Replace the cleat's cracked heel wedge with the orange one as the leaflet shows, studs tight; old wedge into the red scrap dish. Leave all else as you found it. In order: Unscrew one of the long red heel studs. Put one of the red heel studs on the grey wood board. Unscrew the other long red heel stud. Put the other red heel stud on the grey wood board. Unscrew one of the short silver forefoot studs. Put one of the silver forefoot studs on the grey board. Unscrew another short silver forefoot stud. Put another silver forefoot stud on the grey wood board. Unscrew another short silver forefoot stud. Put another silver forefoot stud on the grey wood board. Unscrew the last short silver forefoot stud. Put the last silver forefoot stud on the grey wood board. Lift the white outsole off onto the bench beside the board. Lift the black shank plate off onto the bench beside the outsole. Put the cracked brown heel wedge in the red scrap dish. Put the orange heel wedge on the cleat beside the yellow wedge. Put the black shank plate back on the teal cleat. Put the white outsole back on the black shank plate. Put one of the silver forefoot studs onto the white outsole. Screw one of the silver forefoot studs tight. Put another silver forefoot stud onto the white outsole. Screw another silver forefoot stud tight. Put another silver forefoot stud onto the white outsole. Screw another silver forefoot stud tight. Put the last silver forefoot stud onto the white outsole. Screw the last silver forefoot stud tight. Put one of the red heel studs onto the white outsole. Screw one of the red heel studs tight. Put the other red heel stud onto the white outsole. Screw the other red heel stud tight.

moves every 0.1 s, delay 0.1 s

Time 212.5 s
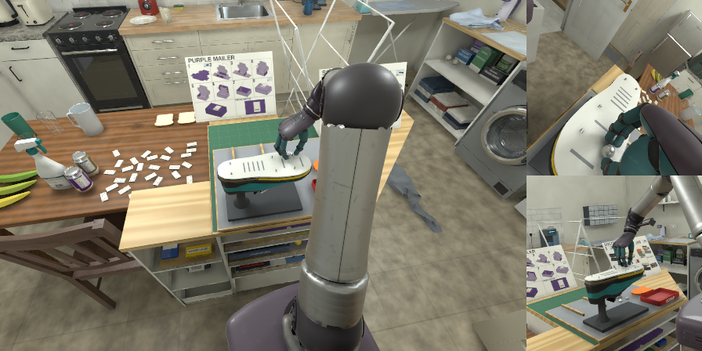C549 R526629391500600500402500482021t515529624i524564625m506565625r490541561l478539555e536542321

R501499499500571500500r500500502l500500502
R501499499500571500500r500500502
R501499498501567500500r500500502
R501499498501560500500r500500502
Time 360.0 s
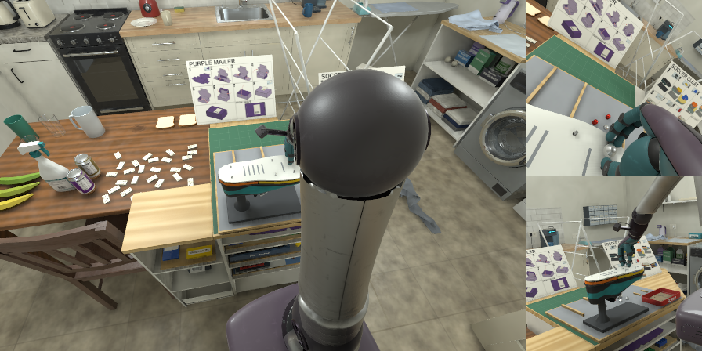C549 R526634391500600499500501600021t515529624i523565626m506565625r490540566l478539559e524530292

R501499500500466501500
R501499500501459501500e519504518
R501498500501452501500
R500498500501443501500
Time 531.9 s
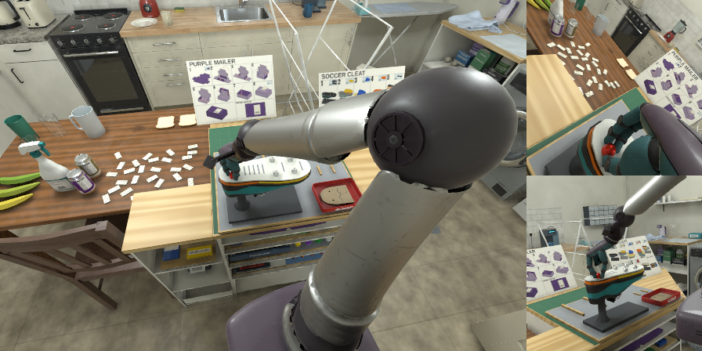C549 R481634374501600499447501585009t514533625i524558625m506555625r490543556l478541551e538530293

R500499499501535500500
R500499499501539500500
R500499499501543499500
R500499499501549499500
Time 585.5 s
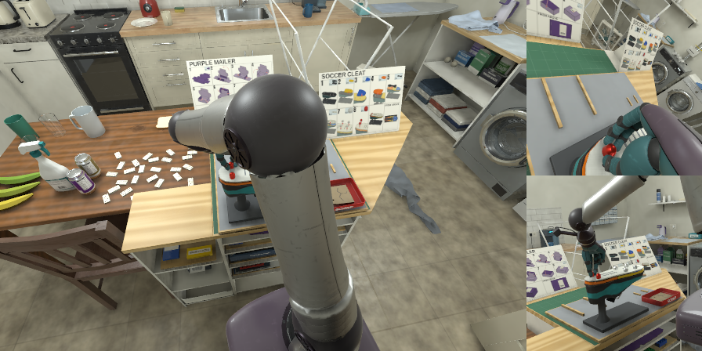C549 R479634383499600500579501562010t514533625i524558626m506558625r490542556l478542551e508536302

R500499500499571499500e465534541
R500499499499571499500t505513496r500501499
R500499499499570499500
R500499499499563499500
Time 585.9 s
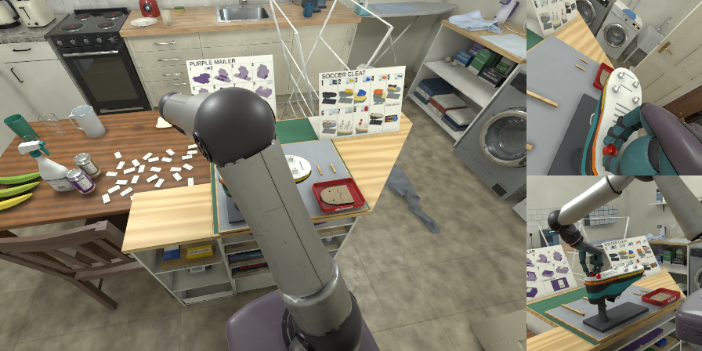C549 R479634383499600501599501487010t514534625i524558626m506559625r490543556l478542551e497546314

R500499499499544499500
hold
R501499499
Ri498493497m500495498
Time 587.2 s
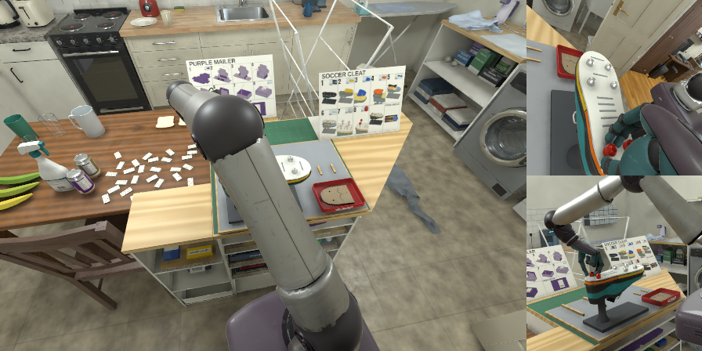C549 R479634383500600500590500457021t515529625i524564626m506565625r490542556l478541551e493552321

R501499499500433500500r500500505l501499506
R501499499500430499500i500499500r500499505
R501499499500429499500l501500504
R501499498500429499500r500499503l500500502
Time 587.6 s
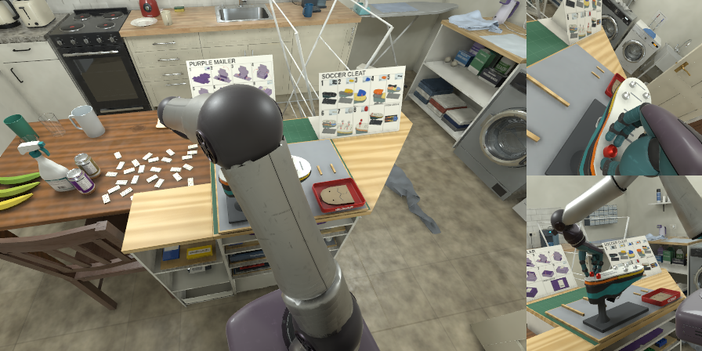C549 R479634384500600500596500527022t515528624i524565626m506565625r490541564l479540558e499543311

R500499498500429500500r500500502
R501499498500429500500
R501499498500429501500l500500501
R501499498501435501500
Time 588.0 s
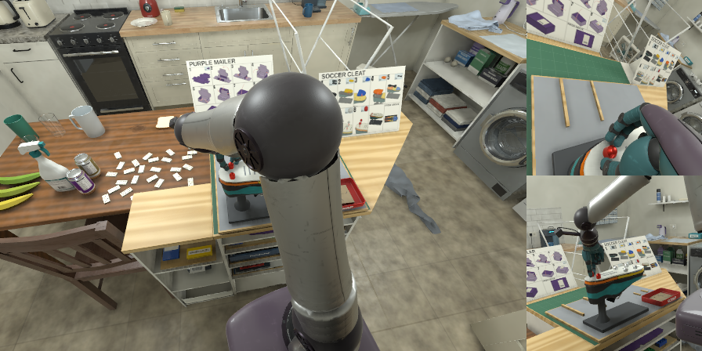C549 R479634384501600499548501588022t515528624i524565626m506565625r490540566l478539559e511534300

R501499498501445501500
R501498499501453501500
R502498500501458501500
R502498501501461501500
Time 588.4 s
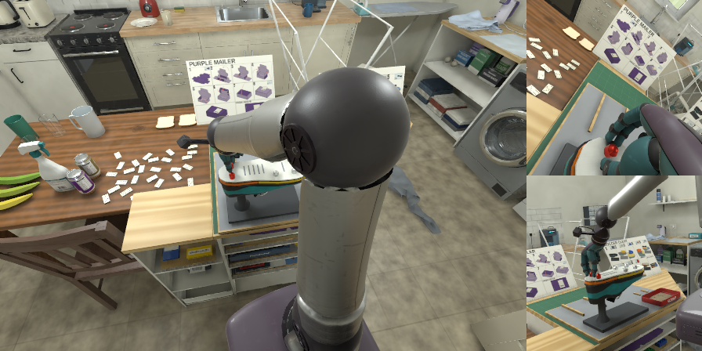C549 R479634383501600498487502599022t515528624i524565626m506565625r490540566l478539560e522531295

R503498501501463501500
R502499500501465501500e542506521
R502499500501464501500
R501498500500459501500
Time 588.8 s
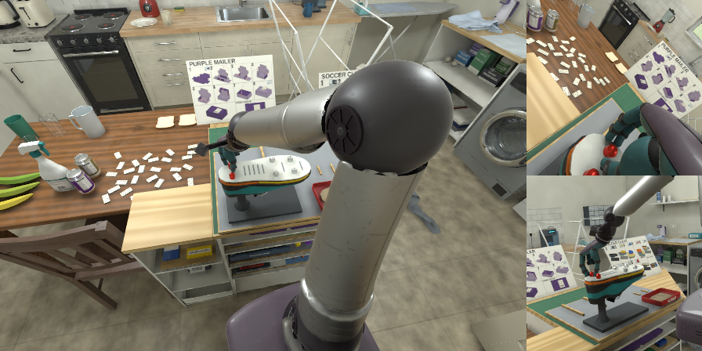C549 R479634383502600499448501585022t515528624i524565626m506565625r490540566l478539560e532531298

R501498500500455501500
R501498500499448502500
R501497500499441502500
R502497500499435502500
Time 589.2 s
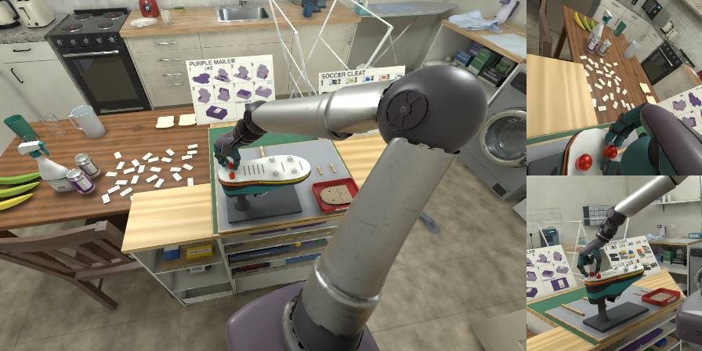C549 R479634383502600500413502548022t515528624i524564626m506565625r490540566l478539560e550538311

R502498501500431502500
R503499500500430501500
R502500500499429501500
R502501499499429500500
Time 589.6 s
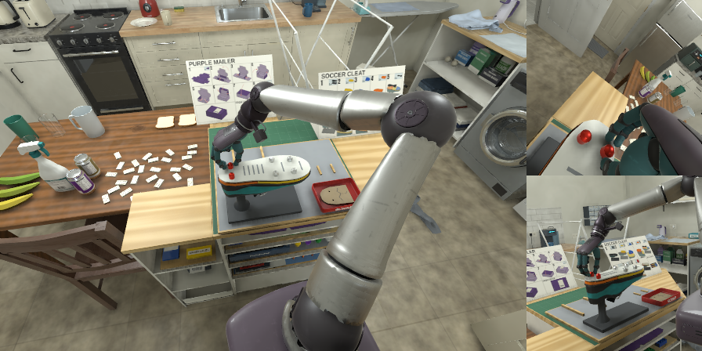C549 R478633383500600501403501475022t515528624i524565626m506565625r490540566l478539560e564556330

R501502499499429499500
R501502498499429499500
R500501498499429498500
R500501498499439498500
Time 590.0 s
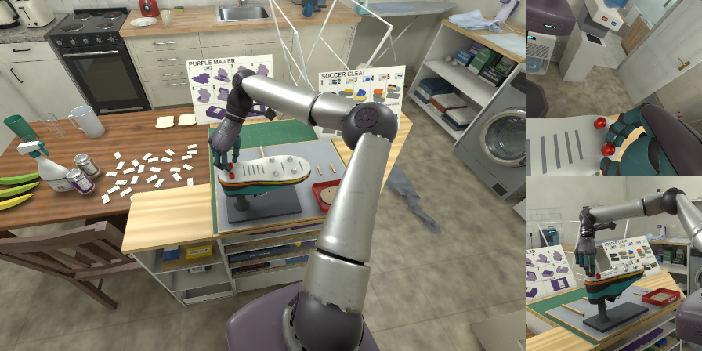C549 R479633383499600501450501413022t515528624i524565626m506565625r490540566l478539560e555571346

R500500499499460498500
R500500498499480498500
hold
hold
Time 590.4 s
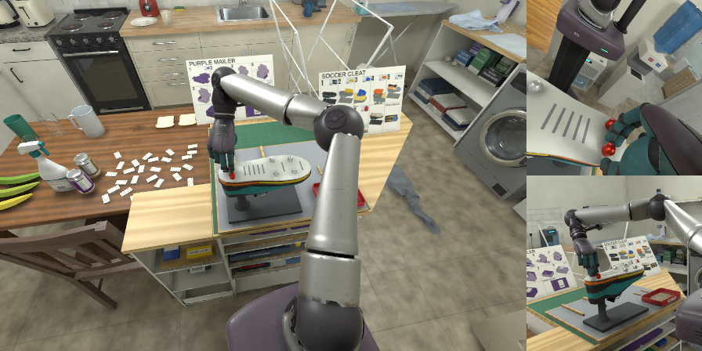C549 R479633383500600500493500400022t515528624i524565626m506565625r490540566l478539560e543577352

hold
Rt500505500i500494500m500495500
R500501499
Rt500505500i500494500m500495500
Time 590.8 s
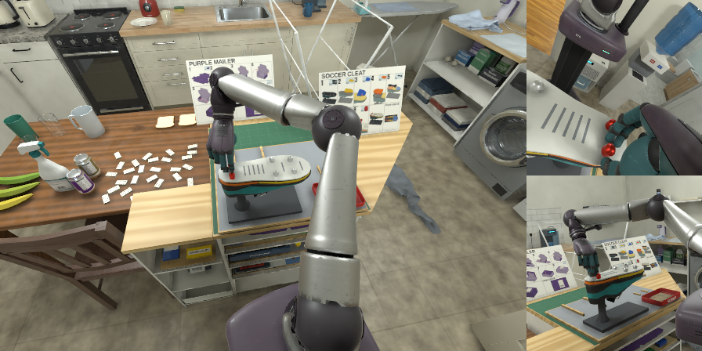C549 R479633383500600500493500400017t515530625i524562626m506563626r490540566l478539560e542577352

Rt500505500m500495500
R501500499500501500500t500500499i500499499m500495500
R501500499500502500500m500497500
R501500500500507500500t500506498i499495498m500498498r500500499l501500499
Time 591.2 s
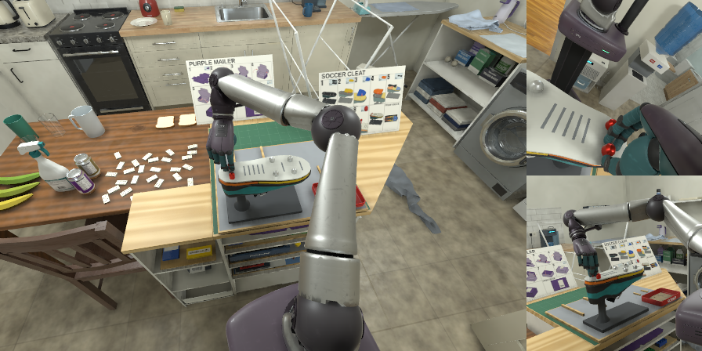C549 R479634383500600500493500400012t515532625i524560626m506558626r490540566l478539560e542577352

R501499500500514500500t501511498i499493499m500497498r500500497l501500498
R501499500500532500500l501500497e525494492
R501499500501549500500i498493498r500500497
R501499499501562500500m500496498r500500497l500500497
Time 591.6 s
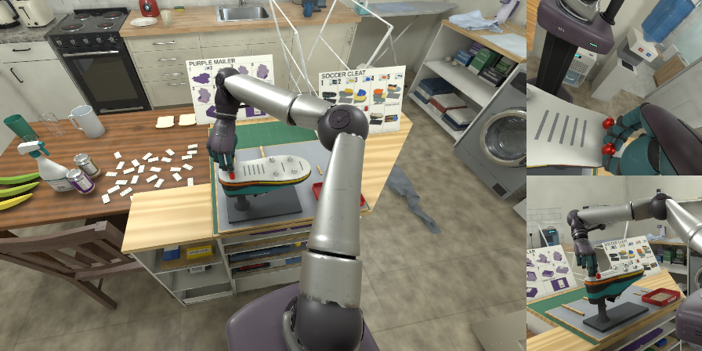C549 R479634383501600500472500404010t515534625i525559626m506558625r490540564l479540557e545576351

R501499499500568501500t502510497i498492497r500500497
R501499499500570501500t502511497r500500497l500500498
R501499499500571501500t502512496m499495498r500500497l500501498
R501499499500571501500l501501498
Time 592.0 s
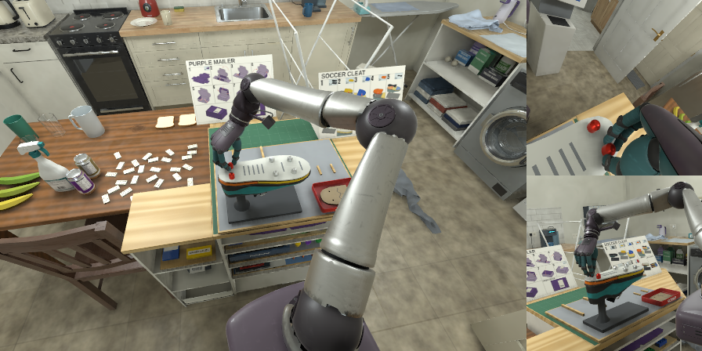C549 R479634383502600500409501458010t514534625i525559626m506558625r490540560l479540554e562563337

R501499499501571501500t503512496r500501497l500501498
R501499499501571501500
R500500499501569501500
R500500499501561501500m500497498r499501499l500501498
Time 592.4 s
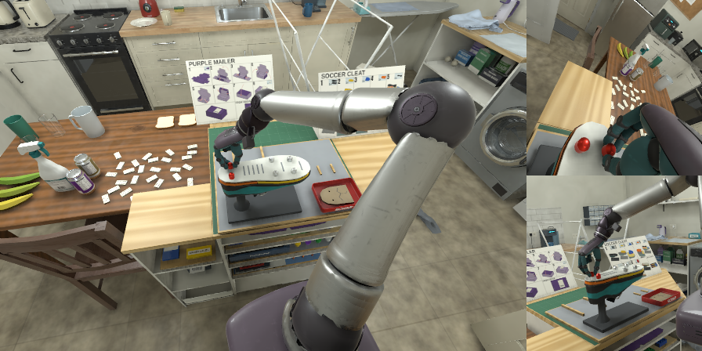C549 R479634383501600499403502526009t514533624i525558626m506557625r490541557l478541552e561549322

R500500499502551500500
R501499499502544500500
R501499499502539500500m500497499r500502499e447480464
R500499499501537500500
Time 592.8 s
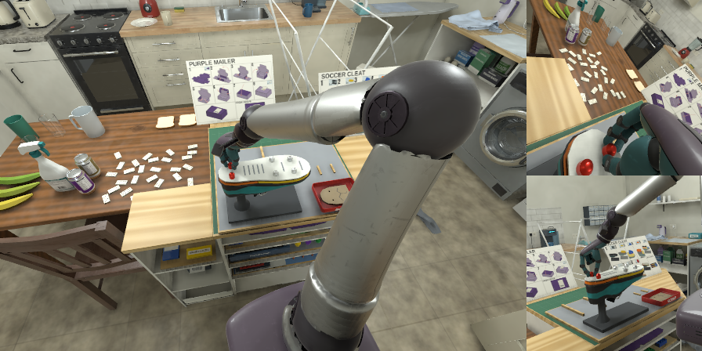C549 R479634383501600499438501579009t514533624i525558625m506557624r490542556l478542551e539533303

R500499499501535500500
R500499499501534500500
R500499499501534500500
R500499499501538499500
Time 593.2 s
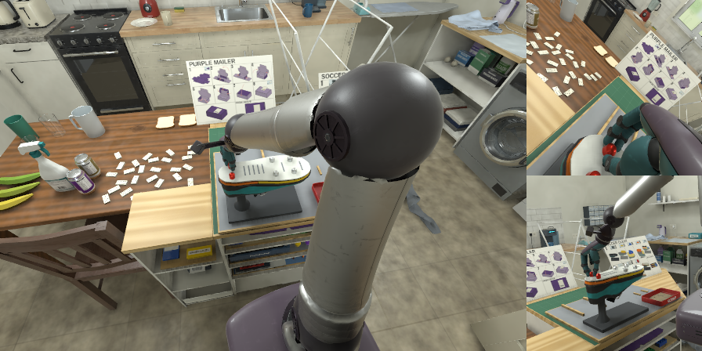C549 R479634383500600499468501595009t514533624i525558625m506557625r490543556l478542551e528531297

R500498500501542499500t505513496i498493498
R500499500501548498500
R500499500501556498500e469509513
R500499500501563498500
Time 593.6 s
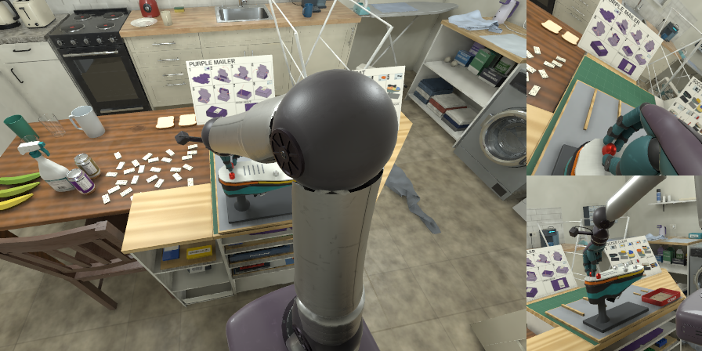C549 R479634383499600499516501599009t515534624i524558626m506558625r490543556l478542550e519531294

R500499500501568498500
R500499500501570498500
R500499500500570498500
R500499500500570499500
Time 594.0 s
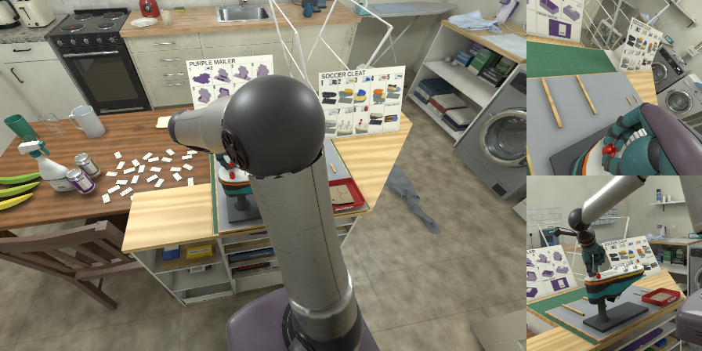C549 R479634383499600500579501561009t515533624i524558626m506557625r490543556l478542550e508536302

R500499500500570499500
R500499499499570499500
R500499499499570499500
R500499500499564499500
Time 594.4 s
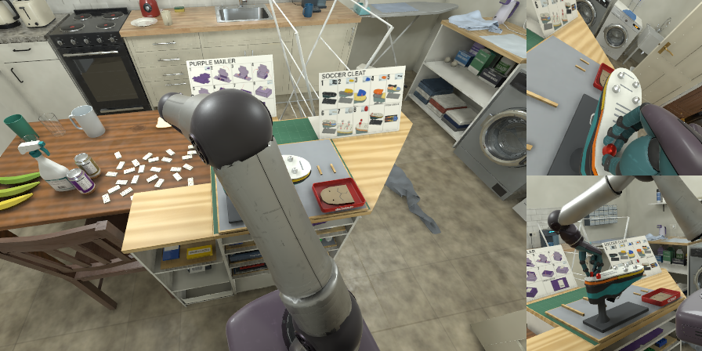C549 R479634383500600501599501487009t515533624i524558626m506558625r490543556l478542550e496546313

R500499500499544499500
hold
R501499499499509500500
hold
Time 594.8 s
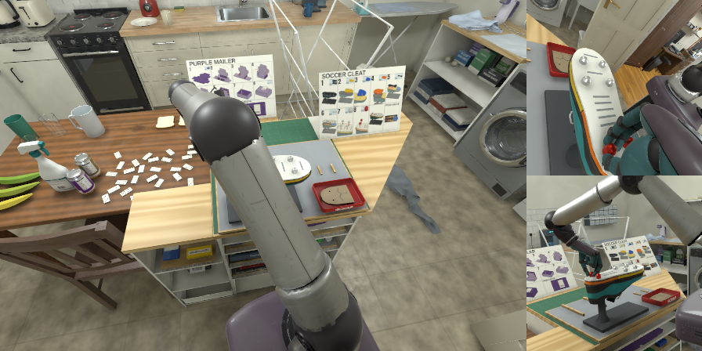C549 R479634383501600501582500443009t515534624i524558626m506558625r490543556l478542550e492553321

hold
R501498499t502511497
R501498500500498500500t501505499i499497499m500498499
R501498500500494500500t500499500i500501500m500501500
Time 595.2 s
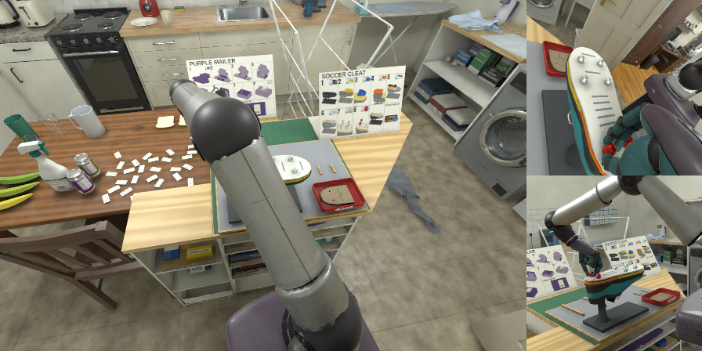C549 R479634383501600500581499442010t515534624i524558626m506558625r490543556l478542550e492554322

R501498500500486500500t500497500i500503500m500503500
R502499499500468501500t500495500i500504500m500504500e506485485
R502499499500450501500t500495500i499507500m500505500r500499502l500499501
R501499498500438500500t500498500i499505500m501505500r500498506l501498505
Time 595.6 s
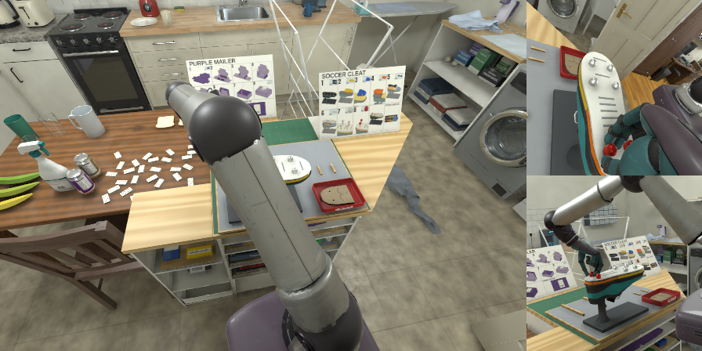C549 R479634383500600500592500460017t515530624i524562626m506562625r490543556l478542551e492552320

R501498498500432499500i500502499m501502500r500498504l500498504
R500499499500430499500i500499499r500497504l501499506
R501499499500429499500r500498504
R501499499500429500500l501500504
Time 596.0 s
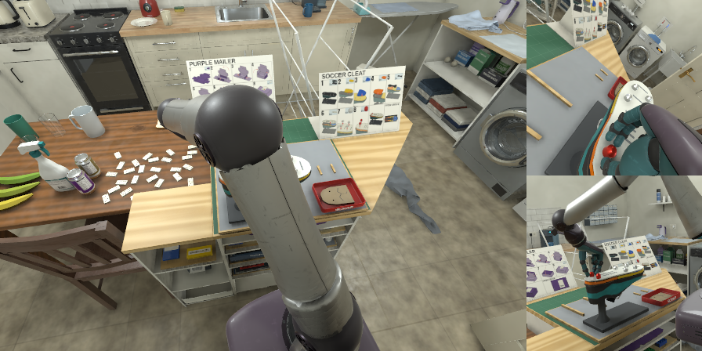C549 R479634384500600500594500533021t515529624i524565625m507565625r490540561l479539556e498542309

R501499498500428500500l500500502
R501499498500429500500r500500502
R500499497500430500500l500500501
R501499498501438500500r500501501
